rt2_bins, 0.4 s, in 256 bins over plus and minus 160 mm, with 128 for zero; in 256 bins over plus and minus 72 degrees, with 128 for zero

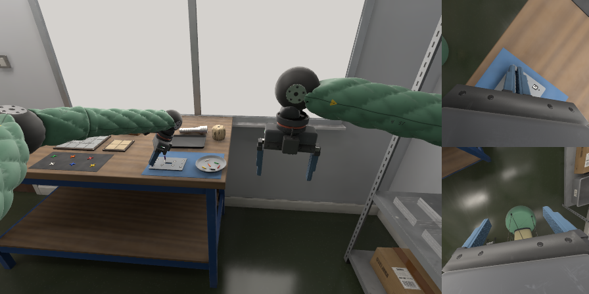R 639 -49 230, 0 0 -100, 0 -100 0, 110. L 911 471 32, -25 43 -86, 86 50 0, 4. Camera 155 18 551, 86 17 -47, 19 -98 0

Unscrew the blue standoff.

0 128 128 128 128 128 128 0 129 129 128 128 128 158 254
